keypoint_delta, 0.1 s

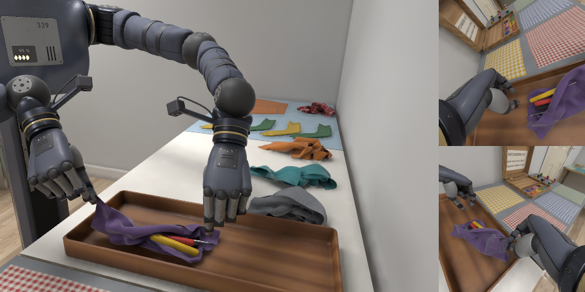R -219 291 511, 46 88 10, 24 -1 -97, 0, tips 15 41 123, 17 53 124, 7 45 63, -10 42 56, -22 42 51. L -4 312 472, -10 99 4, 2 -4 100, 8, tips 15 -30 125, 16 -63 126, 6 -44 74, -10 -41 66, -21 -39 60. Base. Camera 401, 1 34 94, 100 -4 0

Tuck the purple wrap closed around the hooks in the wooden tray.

R499500500501499499501499499t501511496i502489495m500500500r500500500l500500500 L466509484505498516505501525t500499500i500500500m500500499r500500500l500500500 B500500500
